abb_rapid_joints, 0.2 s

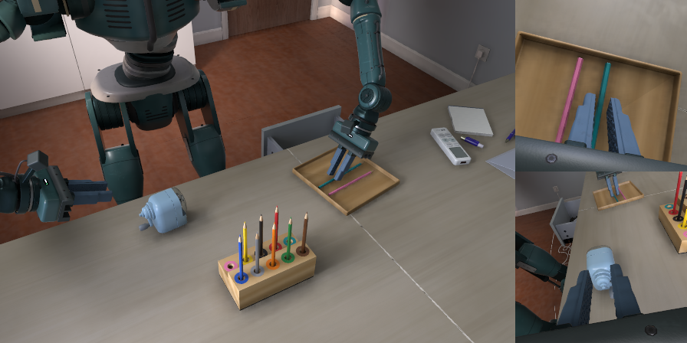R joints 52 60 -68 88 -40 70 -94, 427 -191 172, -15 89 -42, 99 16 -1, 22. L joints 79 69 -119 87 127 -41 96, 423 354 27, 12 -48 -87, -97 -24 0, 15. Torso joints 404. Base. Camera 1124 -171 762, -70 31 -65, 40 91 0
T_ROB_R: MoveAbsJ [51.7,60.4,-68.0,88.4,-40.1,69.6,-93.8], vmax, fine, tool0;
T_ROB_R: g_MoveTo 22.2;
T_ROB_L: MoveAbsJ [79.5,69.1,-118.9,87.0,126.6,-40.9,95.7], vmax, fine, tool0;
T_ROB_L: g_MoveTo 15.2;
Set_torso [404.2];
Set_base [0.0,0.0,0.0];

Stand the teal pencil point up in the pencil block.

T_ROB_R: MoveAbsJ [51.7,60.4,-68.0,88.3,-40.1,69.6,-93.8], vmax, fine, tool0;
T_ROB_L: MoveAbsJ [77.6,68.2,-118.4,85.6,127.5,-39.9,94.2], vmax, fine, tool0;
Set_base [0.1,0.0,0.0];
